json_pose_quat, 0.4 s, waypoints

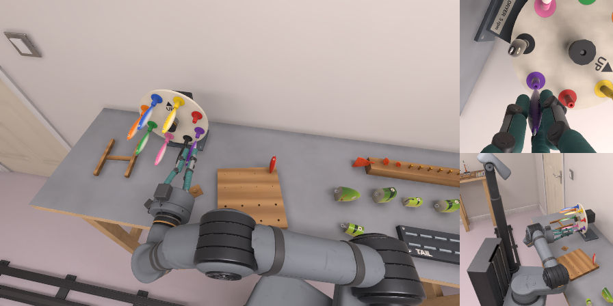R 277 528 133, 92 40 -1, -38 87 30, 16. Base. Camera 3 209 668, 51 33 -79, 55 -84 0
{"arm": {"position": [0.277, 0.528, 0.133], "rotation": [0.659, -0.036, 0.709, 0.248], "gripper": 0.016}, "base": [0.000, 0.000, 0.000]}

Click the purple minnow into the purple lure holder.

{"arm": {"position": [0.293, 0.535, 0.133], "gripper": 0.000}}
